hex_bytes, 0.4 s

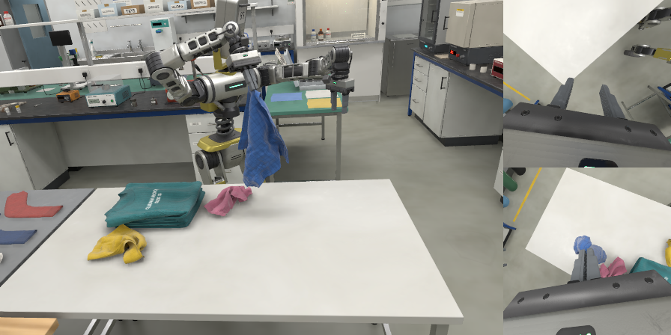R -17 283 1262, 29 85 -43, -84 0 -55, 2. L 311 428 1401, 0 100 0, -50 0 87, 50. Base. Camera 1571, -4 42 91, 100 8 0

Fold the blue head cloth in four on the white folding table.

7B665B7B28298207ABF8F8008008008008008008C7800800800
